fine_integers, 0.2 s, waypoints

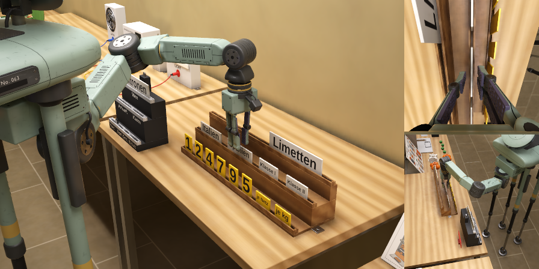R 593 -272 919, 0 0 -100, -92 40 0, 24. Base. Camera -468 -918 1523, 73 53 -43, 57 -82 -4
59349,-27192,91936,-17221,26240,52,2401,0,0,0

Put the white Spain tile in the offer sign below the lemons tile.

59386,-27157,90505,-17163,26161,143,2401,-51,-21,-4
